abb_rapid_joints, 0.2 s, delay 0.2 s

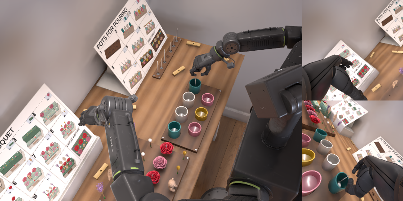R joints 77 109 -90 128 99 -35 -19, 376 -373 911, 12 7 -99, 86 49 14, 7, tips 14 26 91, 14 56 95, 5 36 62, -8 34 55, -18 33 50. L joints 139 35 -120 101 100 -61 52, 541 118 1133, 0 0 -100, -99 17 0, 81, tips 13 10 103, 18 -89 104, 3 -90 105, -11 -90 102, -24 -88 86. Torso joints 658. Base. Camera 148 532 1993, 27 -53 -81, -91 -41 -4
T_ROB_R: MoveAbsJ [77.3,109.2,-89.6,128.1,99.2,-34.6,-18.5], vmax, fine, tool0;
T_ROB_R: g_MoveTo 7.4;
T_ROB_R: Set_thumb [14.5,26.2,90.8];
T_ROB_R: Set_index [13.9,55.8,94.9];
T_ROB_R: Set_middle [5.3,36.5,61.8];
T_ROB_R: Set_ring [-8.2,33.6,55.2];
T_ROB_R: Set_little [-18.0,33.1,50.0];
T_ROB_L: MoveAbsJ [139.4,35.5,-120.0,100.7,99.8,-61.2,51.7], vmax, fine, tool0;
T_ROB_L: g_MoveTo 80.6;
T_ROB_L: Set_thumb [12.7,10.3,103.3];
T_ROB_L: Set_index [17.7,-89.1,104.2];
T_ROB_L: Set_middle [3.3,-89.6,105.2];
T_ROB_L: Set_ring [-10.5,-90.1,102.1];
T_ROB_L: Set_little [-23.7,-87.9,85.7];
Set_torso [658.2];
Set_base [0.0,0.0,0.0];

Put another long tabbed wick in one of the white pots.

T_ROB_R: MoveAbsJ [77.3,108.7,-88.5,126.8,98.6,-35.5,-16.5], vmax, fine, tool0;
T_ROB_R: g_MoveTo 6.0;
T_ROB_R: Set_thumb [14.4,25.5,90.8];
T_ROB_R: Set_index [14.8,52.9,92.6];
T_ROB_R: Set_middle [5.3,36.5,61.9];
T_ROB_R: Set_little [-17.2,33.0,49.6];
T_ROB_L: MoveAbsJ [139.3,35.5,-120.0,100.8,99.8,-61.1,51.8], vmax, fine, tool0;
